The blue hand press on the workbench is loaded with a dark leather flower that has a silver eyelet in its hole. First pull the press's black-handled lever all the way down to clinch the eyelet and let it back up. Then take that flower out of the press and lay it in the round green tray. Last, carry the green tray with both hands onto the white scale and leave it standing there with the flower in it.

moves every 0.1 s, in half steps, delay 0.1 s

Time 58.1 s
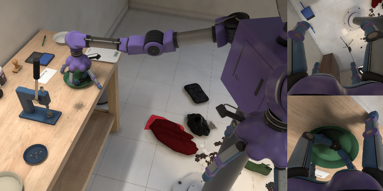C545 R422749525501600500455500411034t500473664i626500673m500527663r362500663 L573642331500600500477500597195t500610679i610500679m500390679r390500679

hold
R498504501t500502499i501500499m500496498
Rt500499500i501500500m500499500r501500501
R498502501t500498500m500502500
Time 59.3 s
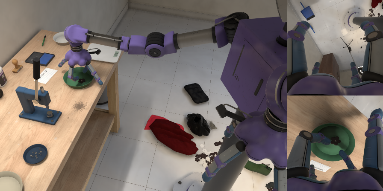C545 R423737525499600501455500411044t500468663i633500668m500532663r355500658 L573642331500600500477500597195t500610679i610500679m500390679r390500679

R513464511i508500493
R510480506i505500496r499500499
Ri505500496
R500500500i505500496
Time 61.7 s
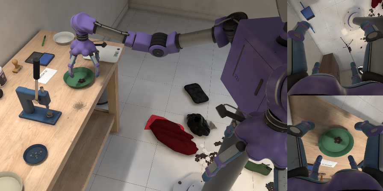C545 R429730531495599491437490423159t500408679i587500679m500587679r412500679 L573642331500600500476500597195t500610679i610500679m500390679r390500679

R516494523482532503500t500507500i488500500m500489500r511500500
R516494523482532503500t500508500i488500500m500488500r511500500
R514494521483532505500t500509500i488500500m500488500r511500500
R514496523483534505500t500509500i488500500m500488500r511500500
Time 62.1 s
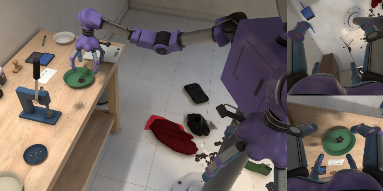C545 R432728536489597480421479443136t500418679i573500679m500574679r425500679 L573642331500600500476500597195t500610679i610500679m500390679r390500679

R514500521482534503500t500509500i488500500m500488500r512500500
R514500523482532503500t500509500i488500500m500488500r512500500
R514502521483532505500t500509500i488500500m500488500r512500500
R514504523483532505500t500511500i488500500m500488500r512500500
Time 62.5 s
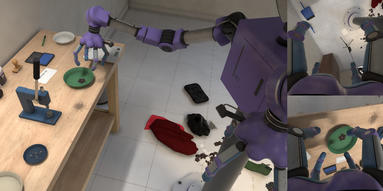C545 R435728540480594473410471467111t500429679i559500679m500560679r439500679 L573642331500600500476500597195t500610679i610500679m500390679r390500679

R514508523482532503500t500512500i488500500m500488500r513500500
R511514520482532503500t500512500i488500500m500487500r513500500
R508520514485530504500t500512500i488500500m500487500r513500500
R504524509486526504500t500513500i488500500m500487500r513500500
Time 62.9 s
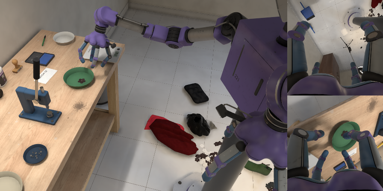C545 R437731544471590468406467492081t500444679i545500679m500545679r454500679 L573642331500600500476500597195t500610679i610500679m500390679r390500679

R499524504488522503500t500513500i487500500m500487500r513500500
R498522501490518503500t500513500i487500500m500487500r514500500
R498518499492514502500t500513500i494500500m500494500r507500500
R498510499t500513499i494500499m500494499r507500499
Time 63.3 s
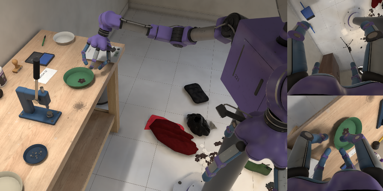C545 R436735544465587466407465508051t500460679i531500679m500531679r469500680 L573642331500600500477500597195t500610679i610500679m500390679r390500679

Rt500509500i498500499m500498499r503500499
Rt500502498i492500497m500492497r508500497
Rt500504500i498500500m500498500r501500500
Rt500503499i496500499m500496499r505500498
